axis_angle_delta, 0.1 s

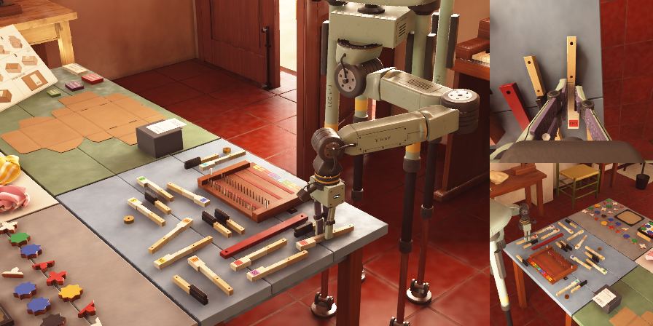R 635 94 26, 0 0 -100, 50 87 0, 12. Base. Camera 2043 744 999, -76 -48 -45, -52 85 -3

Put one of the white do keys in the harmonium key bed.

position: 0.0 0.0 0.1; gripper: 0.0
base: 0.0 0.0 0.0
